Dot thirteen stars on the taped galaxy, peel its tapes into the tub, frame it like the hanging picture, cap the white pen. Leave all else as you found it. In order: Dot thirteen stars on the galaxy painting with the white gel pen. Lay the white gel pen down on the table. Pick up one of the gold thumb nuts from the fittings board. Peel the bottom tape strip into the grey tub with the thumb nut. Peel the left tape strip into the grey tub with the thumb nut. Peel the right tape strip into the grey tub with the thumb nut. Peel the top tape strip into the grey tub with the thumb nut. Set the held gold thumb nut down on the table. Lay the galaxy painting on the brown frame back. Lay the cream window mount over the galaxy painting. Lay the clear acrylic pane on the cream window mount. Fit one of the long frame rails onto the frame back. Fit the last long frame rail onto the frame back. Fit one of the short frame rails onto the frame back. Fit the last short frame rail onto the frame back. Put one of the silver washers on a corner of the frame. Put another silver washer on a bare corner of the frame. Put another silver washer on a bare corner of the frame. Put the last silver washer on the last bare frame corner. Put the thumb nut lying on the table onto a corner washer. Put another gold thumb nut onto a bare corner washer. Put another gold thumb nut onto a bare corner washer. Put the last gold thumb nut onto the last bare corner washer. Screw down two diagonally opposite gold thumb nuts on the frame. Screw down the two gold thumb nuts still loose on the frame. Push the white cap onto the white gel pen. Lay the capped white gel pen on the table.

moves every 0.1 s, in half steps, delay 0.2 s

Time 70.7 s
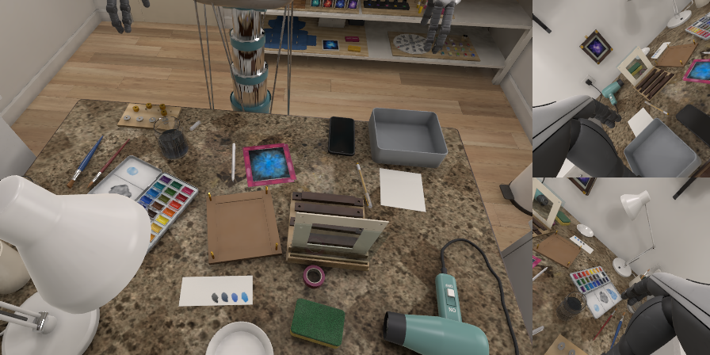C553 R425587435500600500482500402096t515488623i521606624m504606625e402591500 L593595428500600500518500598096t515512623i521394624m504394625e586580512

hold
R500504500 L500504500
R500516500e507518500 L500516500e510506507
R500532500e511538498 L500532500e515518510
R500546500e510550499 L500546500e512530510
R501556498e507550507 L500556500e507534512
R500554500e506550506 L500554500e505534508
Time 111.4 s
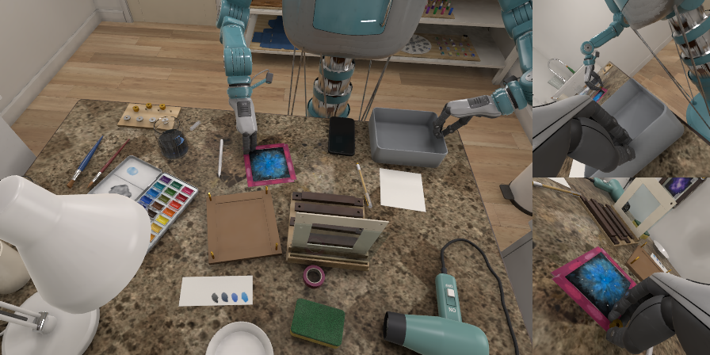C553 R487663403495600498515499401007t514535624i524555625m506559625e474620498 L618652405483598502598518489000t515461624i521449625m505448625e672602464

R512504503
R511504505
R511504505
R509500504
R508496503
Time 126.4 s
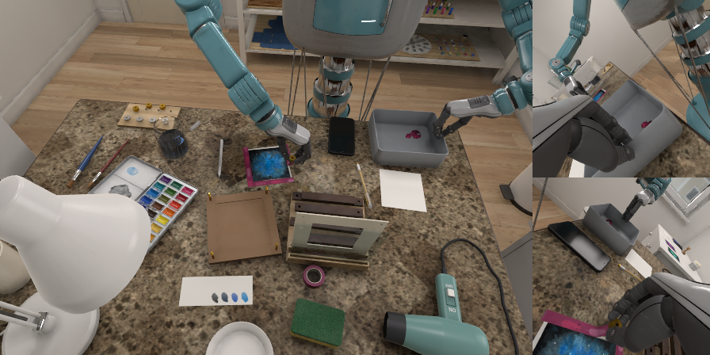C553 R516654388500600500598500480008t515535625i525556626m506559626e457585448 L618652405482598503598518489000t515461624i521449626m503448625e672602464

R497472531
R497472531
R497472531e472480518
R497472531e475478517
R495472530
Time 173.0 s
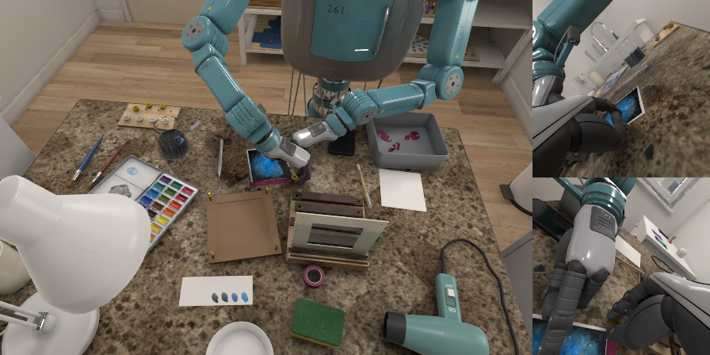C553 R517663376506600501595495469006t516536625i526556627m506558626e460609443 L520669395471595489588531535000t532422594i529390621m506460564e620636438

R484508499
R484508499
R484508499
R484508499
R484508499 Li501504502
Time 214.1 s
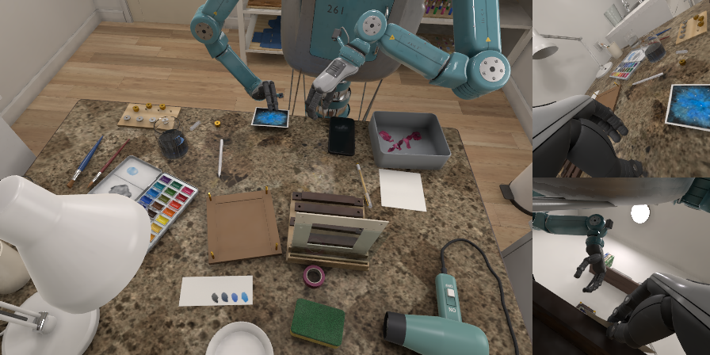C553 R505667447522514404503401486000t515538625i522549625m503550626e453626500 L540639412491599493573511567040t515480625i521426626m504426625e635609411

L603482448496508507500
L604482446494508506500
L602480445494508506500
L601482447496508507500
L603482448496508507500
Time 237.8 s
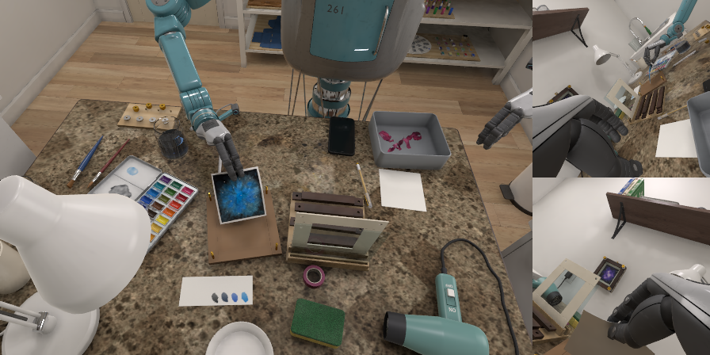C553 R483636360542559431514421441000t514538625i522549625m504550626e436597466 L621623371470594483581534547040t515480625i521426626m504426625e691572449

R500490512491500499500
R500494504494500498500
hold
R500500500
hold
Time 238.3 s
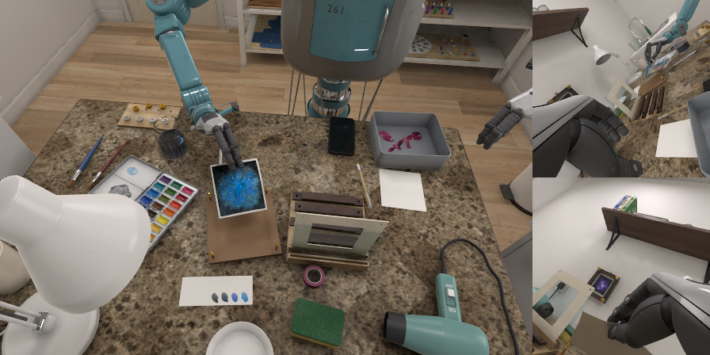C553 R483633362543553427513416447000t514538625i522549625m504550626e435597469 L621623371470594483581534547040t515480625i521426626m504426625e691572449

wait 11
Ri498494498
hold
hold
hold
hold
hold
hold
hold
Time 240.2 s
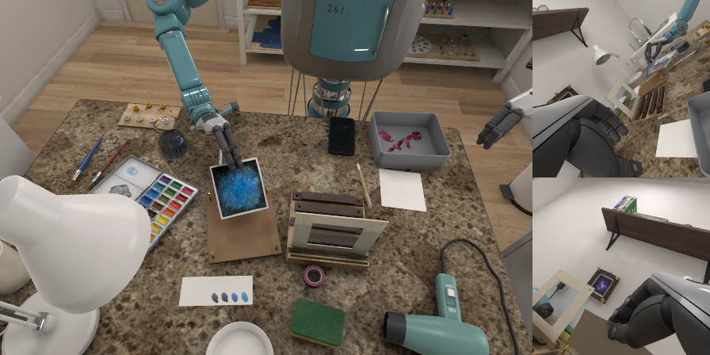C553 R483633362543553427513416447000t513538625i521549625m504550626e435598469 L621623371470594483581534547040t515480625i521426626m504426625e691572449

hold
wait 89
R503508495497502501500
R504520491496506500500
R504534483494512498500
R504542479491516499500
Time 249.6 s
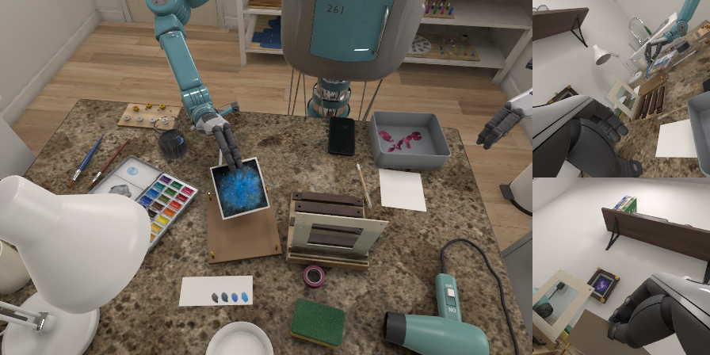C553 R483634362542552426512416447000t514538625i521549625m504550626e435598468 L621623371470594483581534547040t515480625i521426626m504426625e691572449

R504544479491516499500
R504544483494512498500
R502538489498506499500
R502530494503502499500
R500522496504502500500
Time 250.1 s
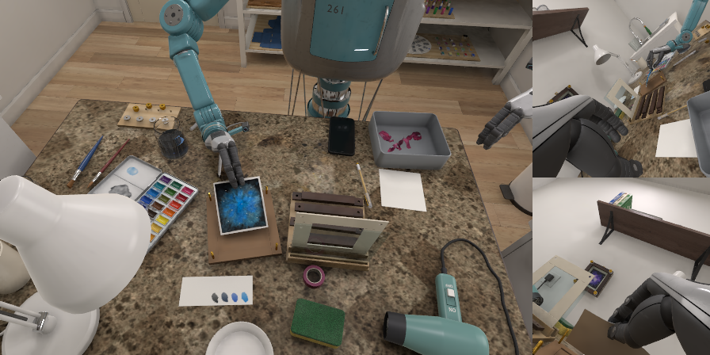C553 R484645357534547418505412452000t514538625i521549625m504550626e444610464 L621623371470594483581534547040t515480625i521426626m504426625e691572449

R501516498
R500508500502500501500
hold
hold
hold
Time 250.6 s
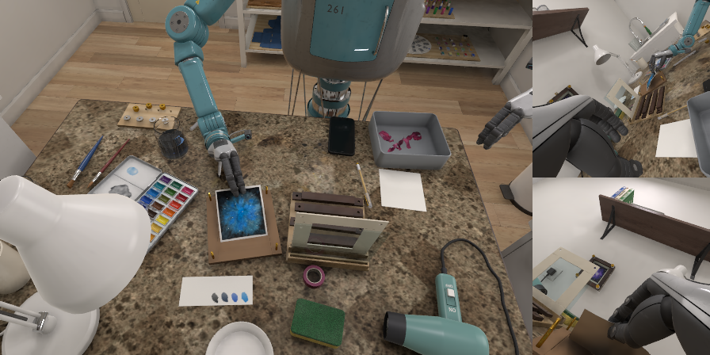C553 R484650356533549419505413450000t514538625i521549625m504550626e445611463 L621623371470594483581534547040t515480625i521426626m504426625e691572449

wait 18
R499504497504500500500
R499506497507500500500
R499510494511502502500
R499512494513502501500
R499514494515502503500e496494495
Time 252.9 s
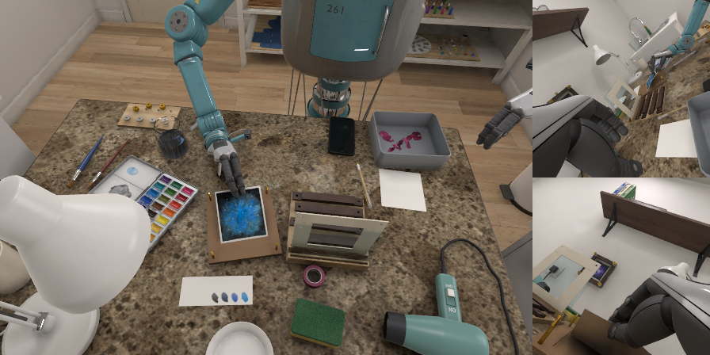C553 R484651356532553421505416446000t514538625i521549625m504550626e445611463 L621623371470594483581534547040t515480625i521426626m504426625e691572449

R497514493515502503500e496492495
R499512494513502501500e498496496
R500506496509502501500
R499504497
hold
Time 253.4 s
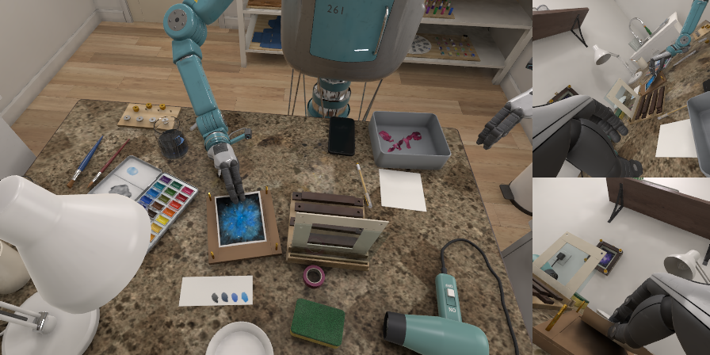C553 R484654354530562428506423436000t514538625i521549625m504550626e445609462 L621623371470594483581534547040t515480625i521426626m504426625e691572449

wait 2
Rt502509497i500496498m500498498
Rt502500499i500505500m500506499
Rt501490500i500518502m500515500
Rt501486500i500521501m500515499
Rt500487500i500515499m500513500
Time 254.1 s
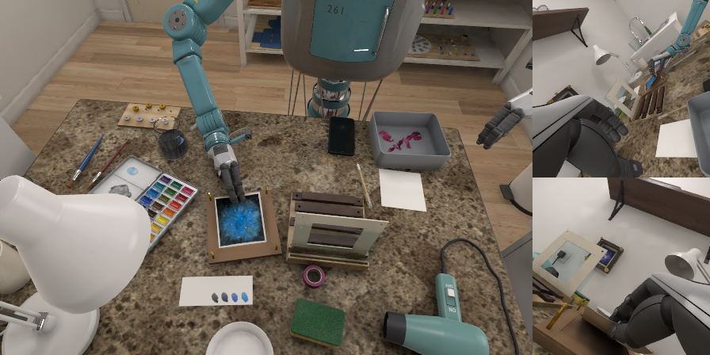C553 R484655354530562428506423436000t514539624i521551625m504552626e445610462 L621623371470594483581534547040t515480625i521426626m504426625e691572449

Ri500505499
hold
hold
hold
hold
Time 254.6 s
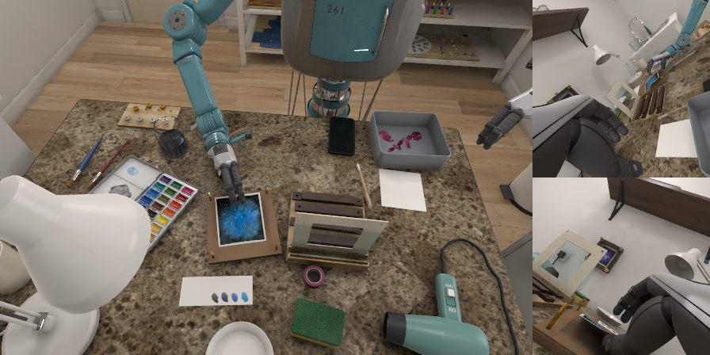C553 R484655354530562428506423436030t515524624i521569626m504569625e445610462 L621623371470594483581534547040t515480625i521426626m504426625e691572449

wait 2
R500498500
hold
R500498504
R499498513
R498496525
R496494536
R495476533
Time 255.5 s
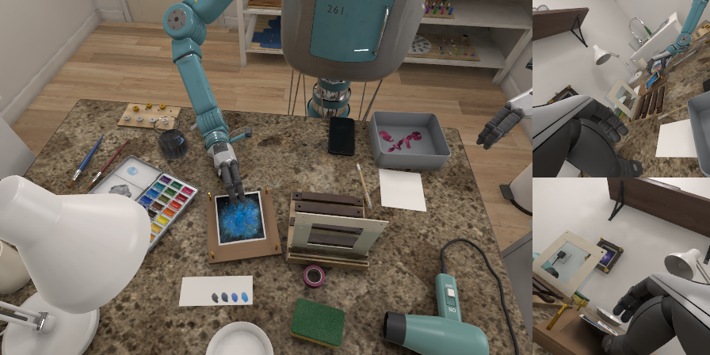C553 R483654356530562428506423436030t515524624i521569626m504570625e443609465 L621623371470594483581534547040t515480625i521426626m504426625e691572449

R499450521
R501438510
R501446503
R500466500
R500484500
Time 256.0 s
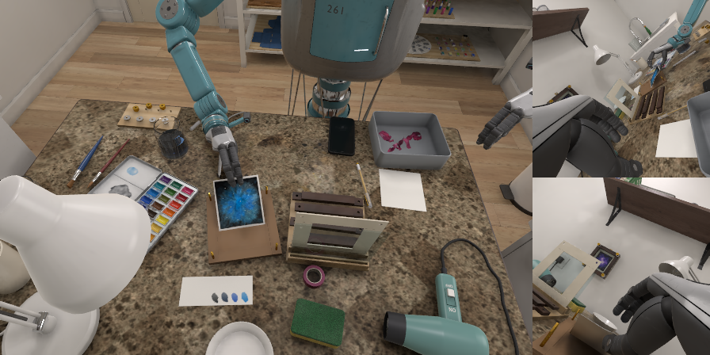C553 R483645362529562428506423436030t515524624i521569626m504570625e438606471 L621623371470594483581534547040t515480625i521426626m504426625e691572449

hold
hold
hold
hold
R501500498
Re508518510
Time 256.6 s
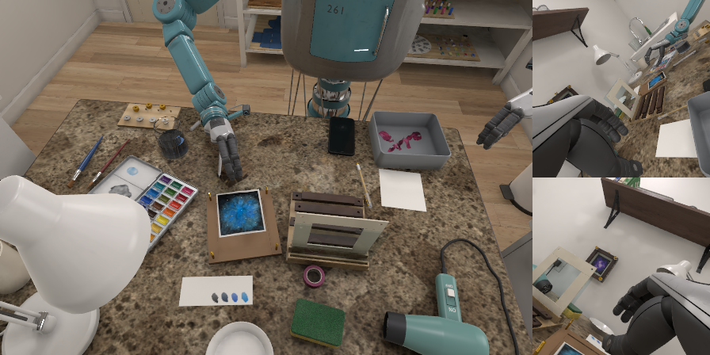C553 R483641362530562428506423436030t515524624i521569626m504570625e437604472 L621623371470594483581534547040t515480625i521426626m504426625e691572449

Re514534519
Re518540524
Re522540521
Re526540522
Re530542520
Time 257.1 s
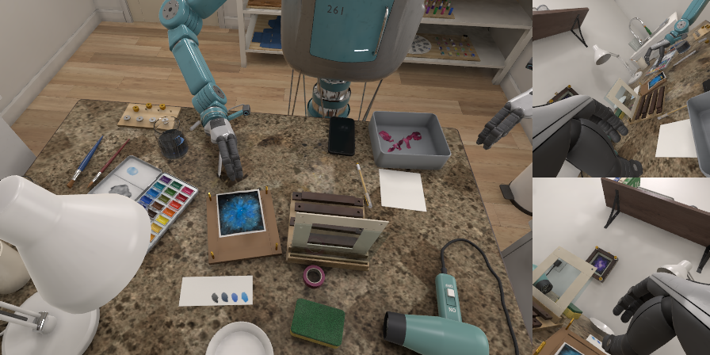C553 R483641362530562428506423436030t515524624i521569626m504570625e440610475 L621623371470594483581534547040t515480625i521426626m504426625e691572449

Re531542518
Re531538515 L500500500
hold
R499500502
R497500501e511510505
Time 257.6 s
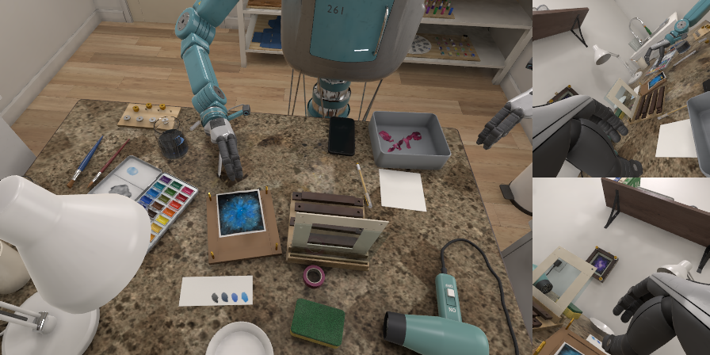C553 R483641362530562428506423436030t515524624i521569626m504570625e447620480 L621623371470594483581534547040t515480625i521426626m504426625e691572449

Re512512503
R504502493508500503500t500498501i500502500m500502500e531528501
R505504484522500510500t500498501e565550488
R507512474541502514500t500499500e574546460
R503520459561506523500
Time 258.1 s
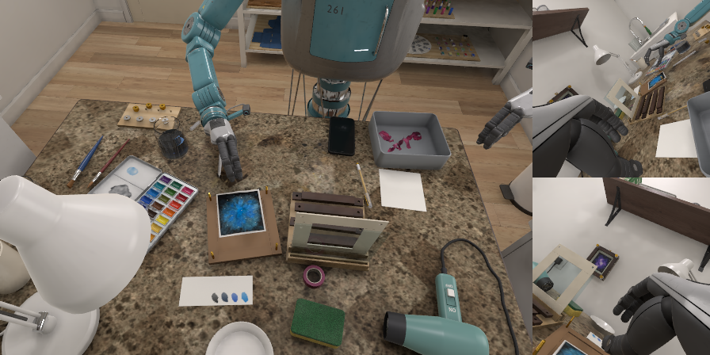C553 R483641361529566430507426433032t515523625i521570626m504570626e451624480 L621623371470594483581534547040t515480625i521426626m504426625e691572449

R503522447574506526500
R504526446579506529500
R506534454571506527500
R506548466554504520500
R504558479535502513500
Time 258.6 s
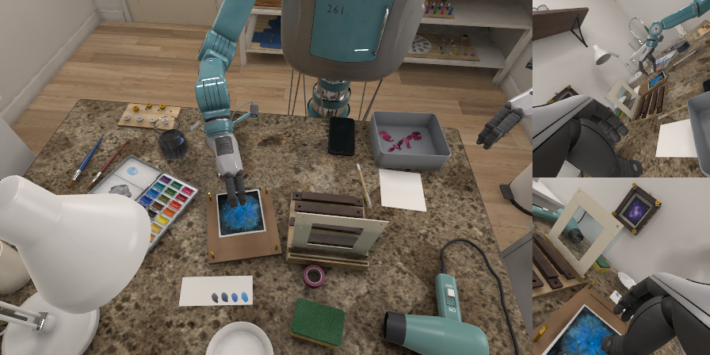C553 R484649350506599485515484402034t515523624i521571626m504571626e467621450 L621623371470594483581534547040t515480625i521426626m504426625e691572449

R499556490
R499542494503500502500
R501524491
R503508485
R502504478
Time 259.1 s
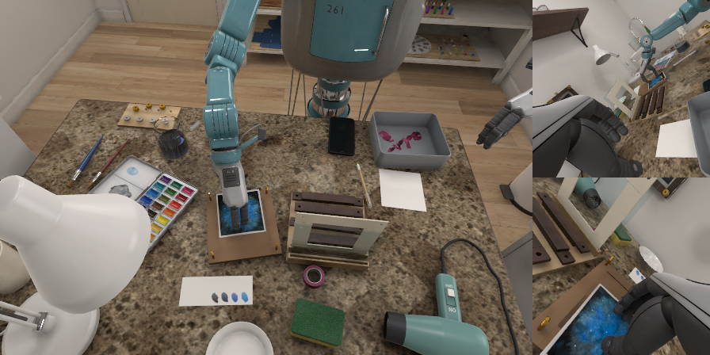C553 R484661347500600500514500401034t515522624i521571626m504571626e472617442 L621623371470594483581534547040t515480625i521426626m504426625e691572449

R505506474
R506506473t501500500i500501500
R504504479
R503498485t501501500
R500480496m501500500
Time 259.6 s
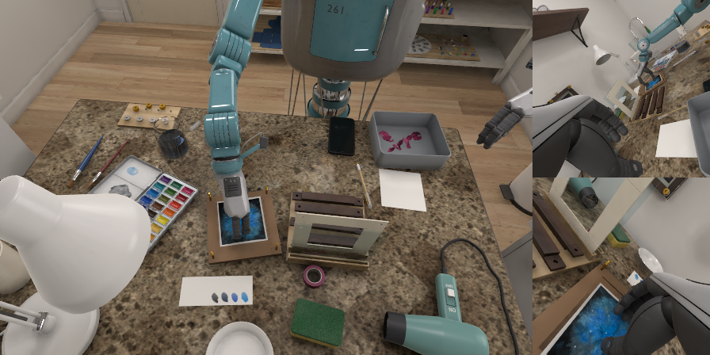C553 R485661341500600500514500401034t515522624i521570625m504571625e477612436 L621623371470594483581534547040t515480625i521426626m504426625e691572449

R500444507
R499426513
R497436512
R500460507
R500482504
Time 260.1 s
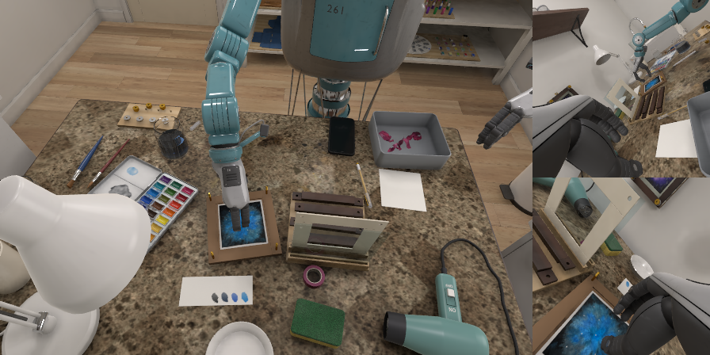C553 R485650342500600500514500401034t515522624i521571626m505571625e474611436 L621623371470594483581534547040t515480625i521426626m504426625e691572449

hold
R500500500
hold
R498492506
R490474522
R482456546498496499500
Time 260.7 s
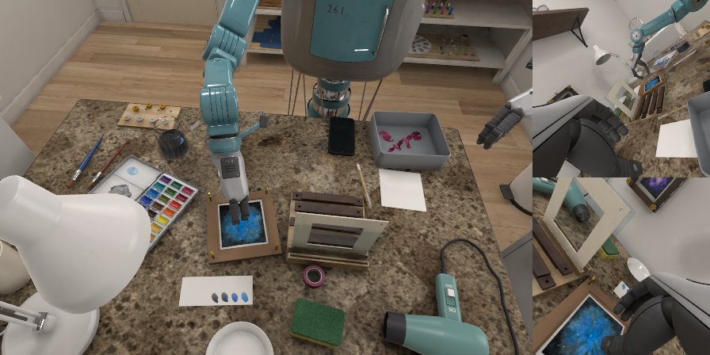C553 R485646342500600500514500401034t515522624i521571626m505571625e472610437 L621623371470594483581534547040t515480625i521426626m504426625e691572449

R472440572495490497500
R463440593491484496500
R459452607485474493500
R458464616482466491500
R456470619480462490500
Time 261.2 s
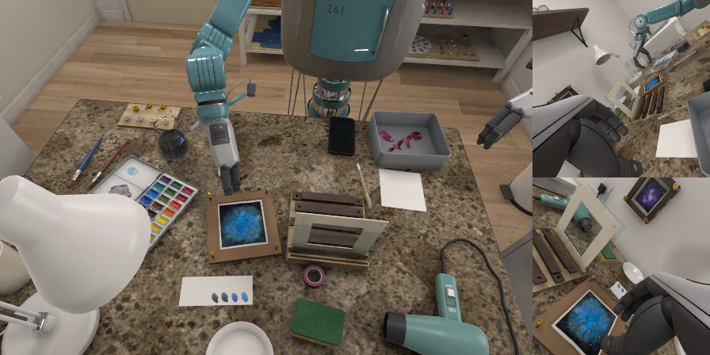C553 R480634356502600496520495402034t515523624i521571626m505571625e461614447 L621623371470594483581534547040t515480625i521426626m504426625e691572449

R456474619478460490500
R455476617478458490500
R460478605480462490500
R467482584484470492500
R479488555489482495500
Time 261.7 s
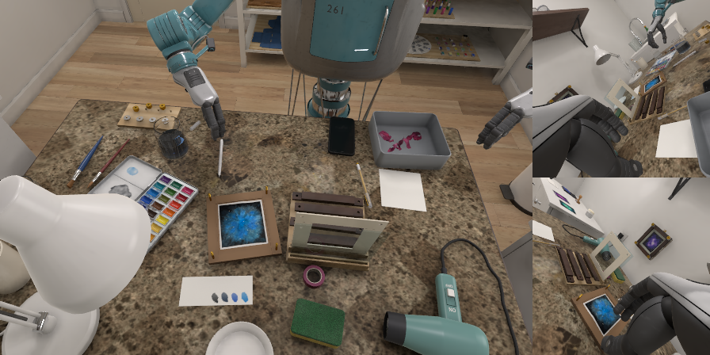C553 R468626387514597479550475417034t515523624i521571626m505571625e444617479 L621623371470594483581534547040t515480625i521426626m504426625e691572449

R489494524495492497500
hold
hold
hold
B500499500
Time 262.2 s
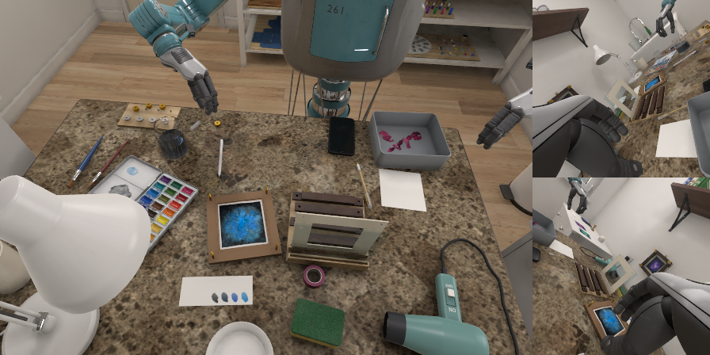C553 R464623399522594473560466428034t515523624i521571626m505571625e442616491 L621623371470594483581534547040t515480625i521426626m504426625e691572449

B500498499
B501496499
B502494498
B502492498
B503492498
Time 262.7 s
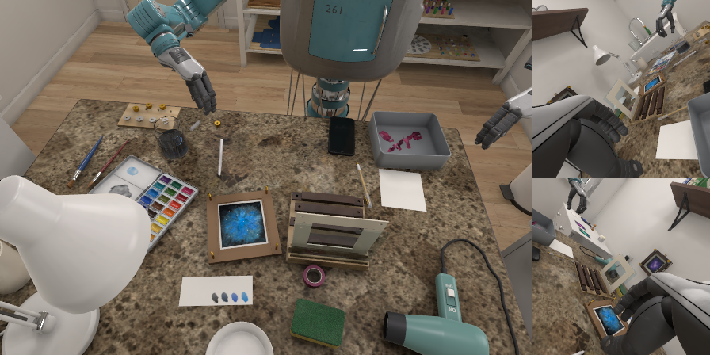C553 R462623399522594473560466428034t515523624i521571626m505571625e440616491 L619623371470594483581534547040t515480625i521426626m504426625e689572448

B503491497
B503491497
B502491497
B502493498
R502500501 B502494498
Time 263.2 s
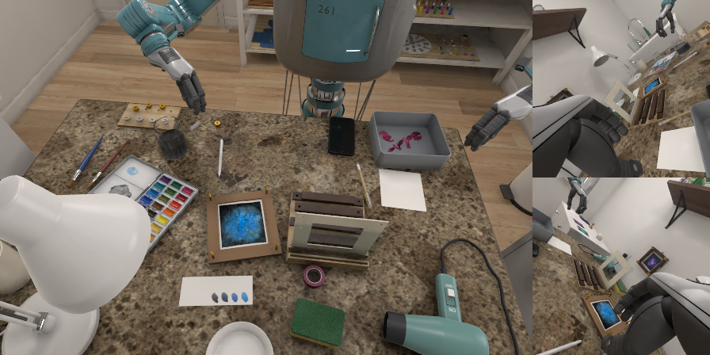C553 R456623399521594473559466427034t515523624i521571626m505571625e435616492 L613623369470594483582534546040t515480625i521426626m504426625e683572446

B501496499
hold
hold
B500500500
B500499500
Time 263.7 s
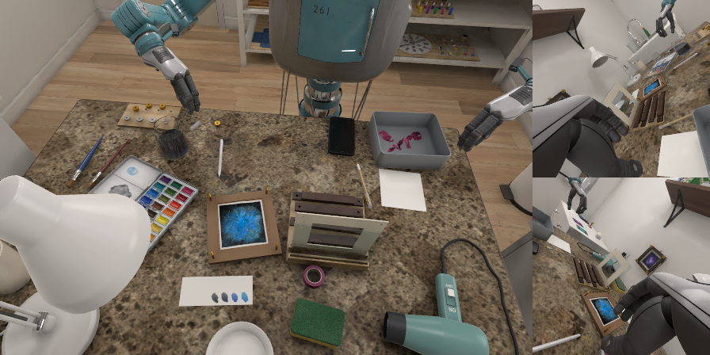C553 R454623400521594473559466427034t515523624i521571626m505571625e433616492 L611623369470594483582534546040t515480625i521426626m504426625e681572446

hold
B501498499
R500500500
B501498499
B501497499
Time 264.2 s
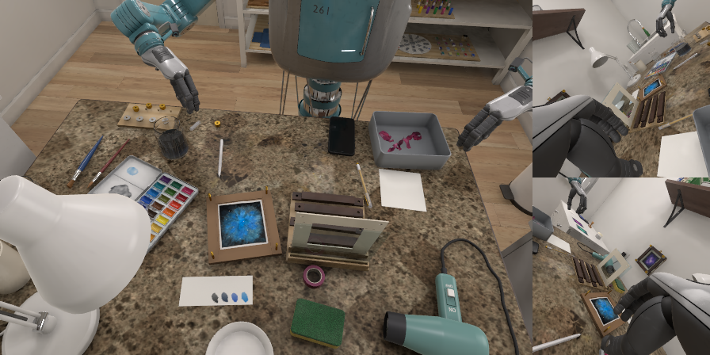C553 R453624400521594473559466427034t515523624i521571626m505571625e433616492 L610623369470594484582534546040t515480625i521426626m504426625e680572446

B501497499
B501497500
B501497499
B501496499
B501496499
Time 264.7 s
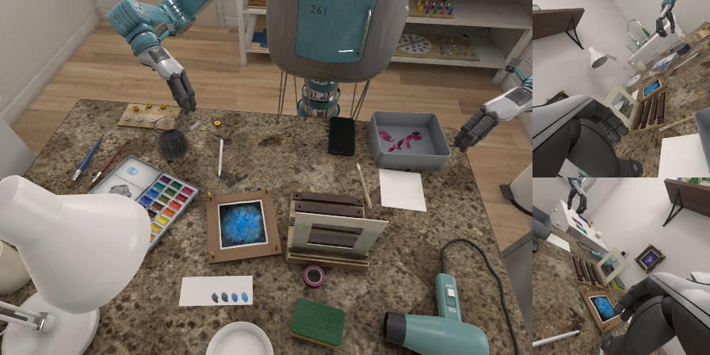C553 R451624400521594473559466427034t515523624i521571626m505571625e431616492 L608623369470594484582534545040t515480625i521426626m504426625e679572445

B501496499
B501496499
B501496499
B501495498
B501495498
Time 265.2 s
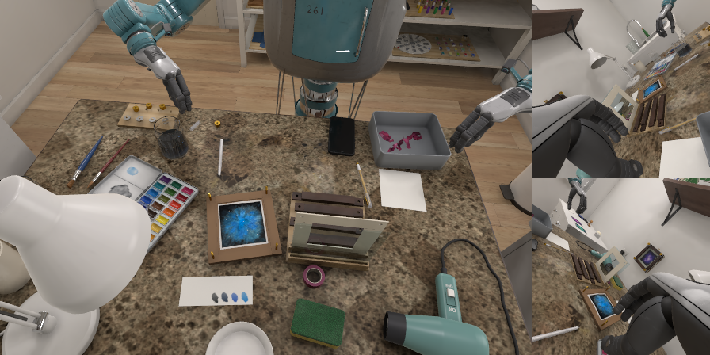C553 R448624400521594473559466427034t515523624i521571626m505571625e429616493 L605623368470594484583534545040t515480625i521426626m504426625e677572444

B502495498
B502495499
B501495499
B501495499
B501495498
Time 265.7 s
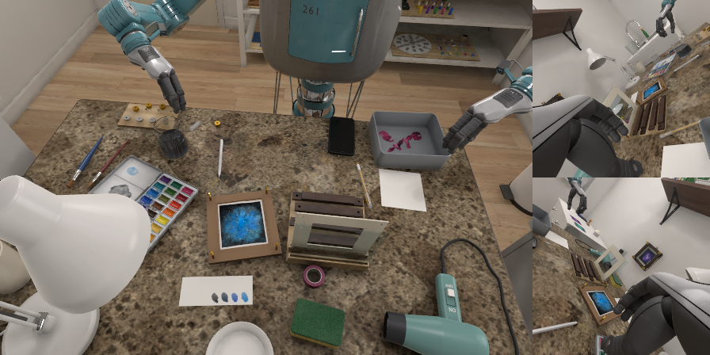C553 R445624400521594473558466426034t515523624i521571626m505571625e426616493 L601623368470594484583534545040t515480625i521426626m504426625e673572443

B502495498
B502495498
B502495499
B499502501
hold
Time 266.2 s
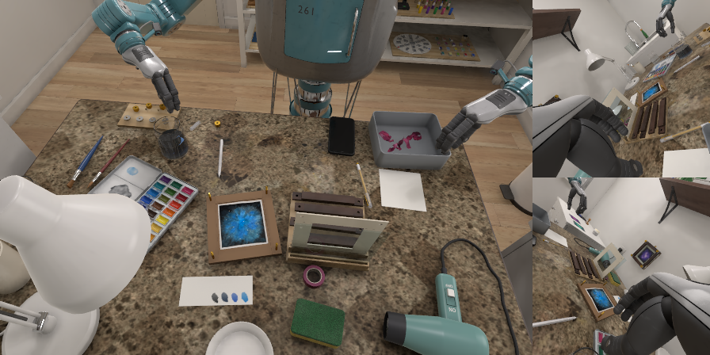C553 R441624401521594473558466426034t515523624i521571626m505571625e423616494 L598623367470594484583534544040t515480625i521426626m504426625e670572443

hold
hold
hold
hold
hold
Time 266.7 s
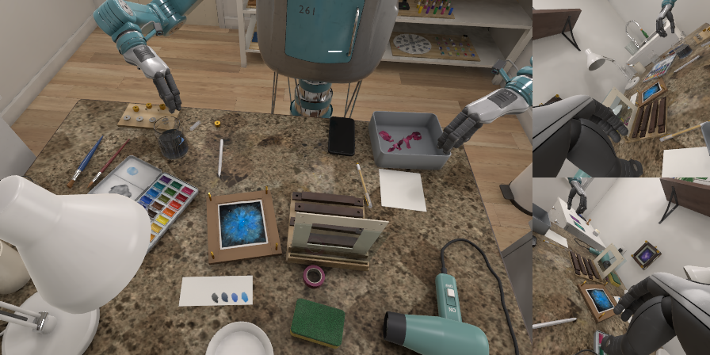C553 R442624401521594473558466426034t515523624i521571626m505571625e424616494 L598623367470594484583534544040t515480625i521426626m504426625e671572443

hold
hold
hold
hold
hold
hold
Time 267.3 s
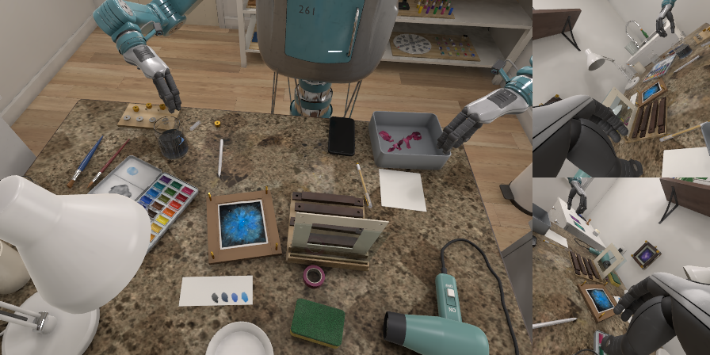C553 R442624401521594473558466426034t515523624i521571626m505571625e424616494 L599623367470594484583534544040t515480625i521426626m504426625e671572443

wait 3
B499502501
B499505501
B499506501
hold
B499495500
B493483499
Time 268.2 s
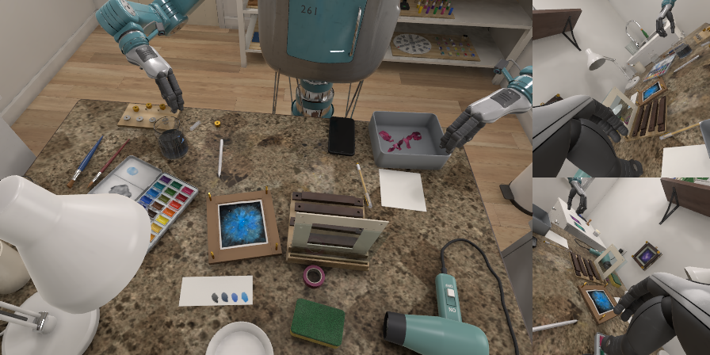C553 R445623400521594473558466426034t515523624i521571626m505571625e426616493 L601623368470594484583534544040t515480625i521426626m504426625e673572443

B486471500
B482464500
B482466500
B487477500
B496489499
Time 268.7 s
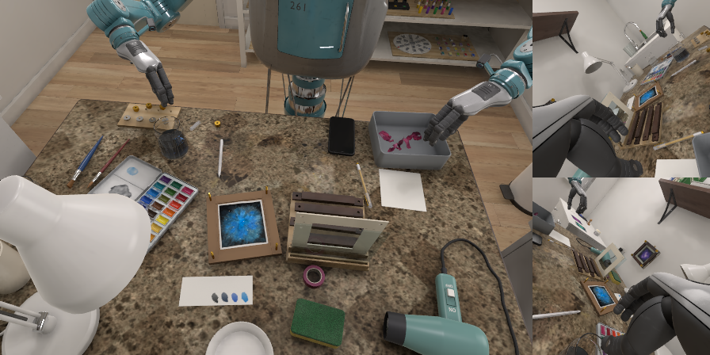C553 R435623408521594473558466426034t515523624i521571626m505571625e416616501 L591623375470594484583534544040t515480625i521426626m504426625e663572450

B506491497
B514481492
B520467487
B525456484
B528450482
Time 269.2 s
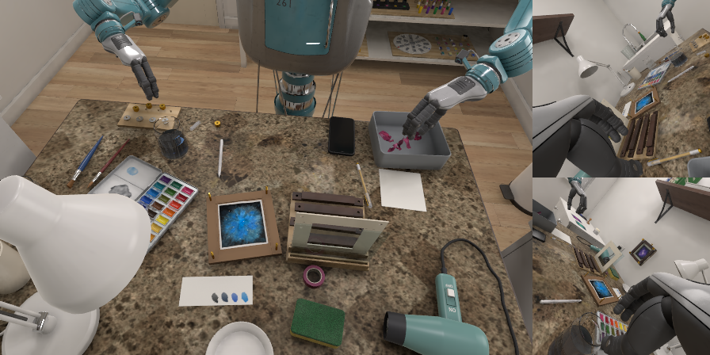C553 R425623412520594473557466425034t515523624i521571626m505571625e406616505 L581624377469594484583535543040t515480625i521426626m504426625e653572452

B528450482
B525455483
B521463486
B515474491
B507487496
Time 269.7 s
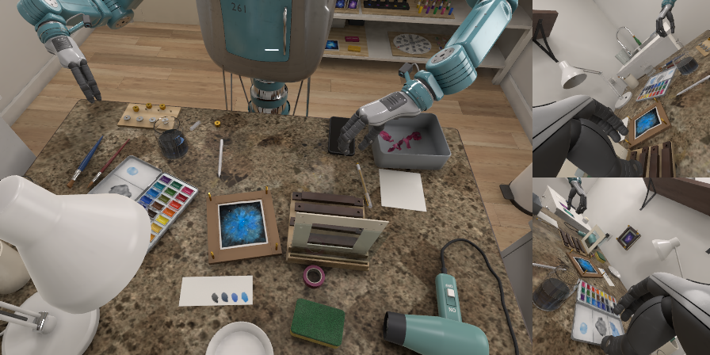C553 R387624411519594471552466421034t515523624i521571626m505571625e374616505 L540623365469594487586534537040t515480625i521426626m504426625e616572433

hold
hold
hold
hold
hold
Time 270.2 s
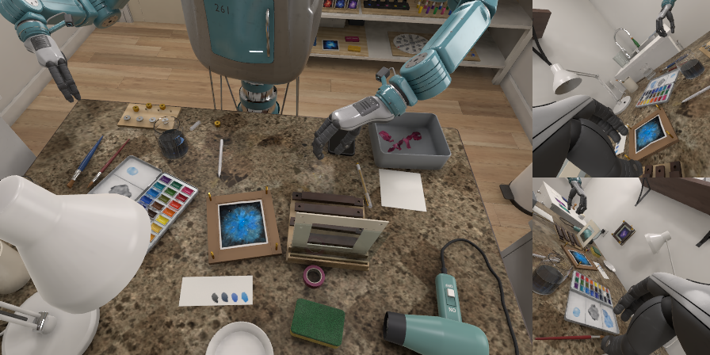C553 R381623411518594471551466421034t515523624i521571626m505571625e371616505 L533623363468594487587534536040t515480625i521426626m504426625e612572432

hold
hold
hold
L501492487504482498500t500494500i500505500m500504500
L501484472506462494500t500488500i500511500m500510500
L501478465507452493500t500486500i500513500m500512500
